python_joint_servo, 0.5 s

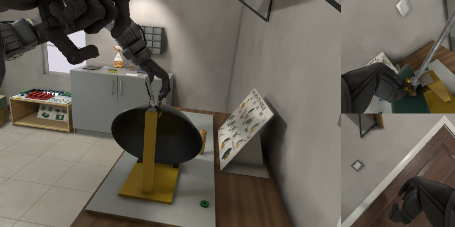R joints 84 63 -56 113 42 -65 50, 602 -279 509, 64 0 -77, 77 0 64, 11, tips 14 23 91, 14 56 92, 5 36 62, -8 34 55, -17 33 50. L joints 123 47 -122 108 73 -66 78, 564 215 323, -1 -1 -100, -97 -23 1, 12, tips 12 -27 104, 17 -52 106, 3 -52 105, -10 -52 103, -24 -53 92. Torso joints 785. Base. Camera 701 -531 538, -11 94 -33, 99 15 8
right.servo_j([1.470, 1.102, -0.971, 1.977, 0.731, -1.131, 0.876])
right.gripper.move(0.011)
right.move_thumb(0.014, 0.023, 0.091)
right.move_index(0.014, 0.056, 0.092)
right.move_middle(0.005, 0.036, 0.062)
right.move_ring(-0.008, 0.034, 0.055)
right.move_little(-0.017, 0.033, 0.050)
left.servo_j([2.148, 0.817, -2.130, 1.884, 1.269, -1.143, 1.362])
left.gripper.move(0.012)
left.move_thumb(0.012, -0.027, 0.104)
left.move_index(0.017, -0.052, 0.106)
left.move_middle(0.003, -0.052, 0.105)
left.move_ring(-0.010, -0.052, 0.103)
left.move_little(-0.024, -0.053, 0.092)
torso.move(0.785)
base.move(0.000, 0.000, 0.000)

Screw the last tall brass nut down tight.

right.servo_j([1.469, 1.103, -0.971, 1.978, 0.731, -1.131, 0.876])
right.move_index(0.015, 0.055, 0.092)
right.move_little(-0.018, 0.033, 0.050)
left.servo_j([2.139, 0.721, -2.154, 1.864, 1.259, -1.301, 1.691])
left.move_thumb(0.012, -0.027, 0.105)
left.move_little(-0.024, -0.054, 0.092)
